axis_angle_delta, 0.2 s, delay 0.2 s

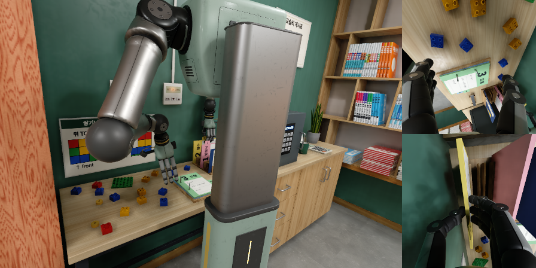R 573 -231 152, 0 0 -100, -98 -17 0, 3, tips 0 -13 145, 23 8 147, 0 8 147, -23 8 147. L 256 132 139, 24 -25 -94, 96 -6 27, 126, tips 0 76 145, 23 -74 147, 0 -74 147, -23 -74 147. Base. Camera -562 388 534, 86 -43 -26, -43 -90 7

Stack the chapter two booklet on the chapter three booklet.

right position: 0.0 0.0 1.2; gripper: 0.0; thumb: 0.0 3.3 -2.0; index: 0.0 -1.6 -0.8; middle: 0.0 -1.9 -0.9; ring: 0.0 -1.9 -0.9
left position: 0.0 0.0 0.0
base: 0.0 0.0 0.0
